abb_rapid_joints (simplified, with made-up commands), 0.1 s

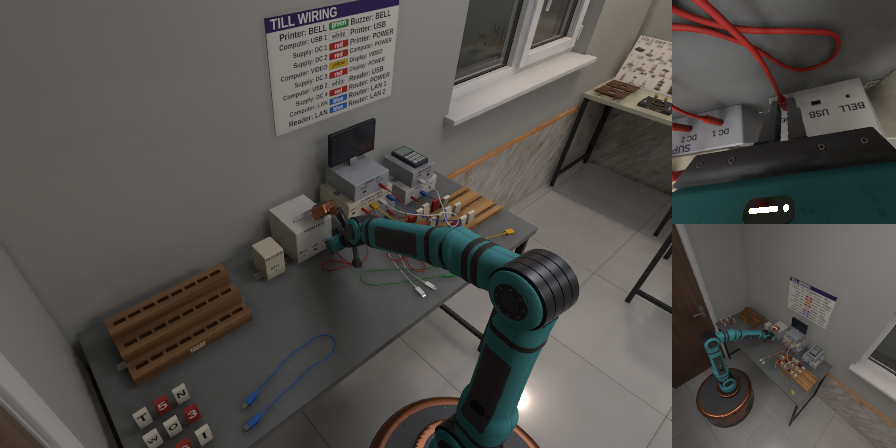R joints -10 -3 123 13 20 -17, 705 136 839, 63 20 -75, -29 96 1, 10. Camera -261 519 1807, 71 -29 -64, -38 -93 0
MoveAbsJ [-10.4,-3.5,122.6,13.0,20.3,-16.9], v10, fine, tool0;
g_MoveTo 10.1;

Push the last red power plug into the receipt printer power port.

MoveAbsJ [-10.6,-2.6,121.8,13.0,20.0,-16.7], v40, fine, tool0;
g_MoveTo 0.1;
